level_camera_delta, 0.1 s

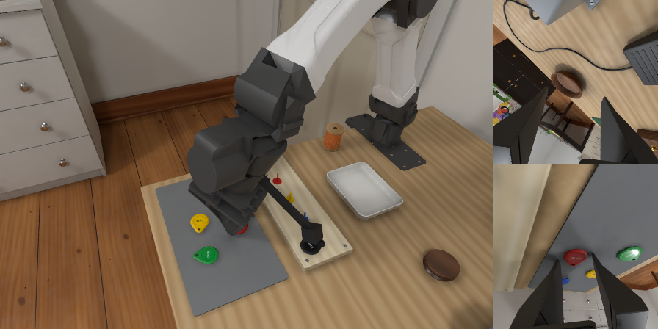R -8 448 341, -37 91 18, -45 0 -89, 44. L 327 343 -65, -60 78 -21, 73 42 -54, 75. Camera 1225, 1 68 73, 100 -1 0

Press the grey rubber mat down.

R500500500500500500497
